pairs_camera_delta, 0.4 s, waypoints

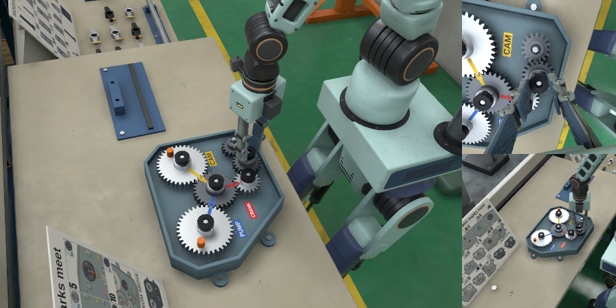R 39 -16 980, -7 65 76, 71 -50 49, 31. Base. Camera 828, 7 -65 -75

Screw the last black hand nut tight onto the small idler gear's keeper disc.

rotation rx=-0.1 ry=-0.1 rz=+0.1 grip=+15
